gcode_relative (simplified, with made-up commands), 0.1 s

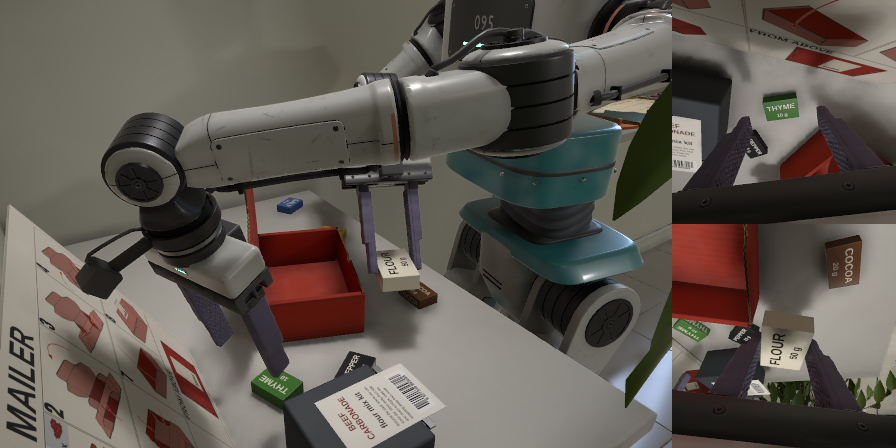R 342 124 908, 10 52 -85, -98 18 0, 52. L 570 220 895, -24 -17 -95, 58 -81 0, 80. Base. Camera 604 661 1256, -28 -86 -43, -95 32 -2

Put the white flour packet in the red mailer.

T1 G91 G1 X18.7 Y-13.0 Z3.2 A0.0 B0.0 C-2.6 S50.9
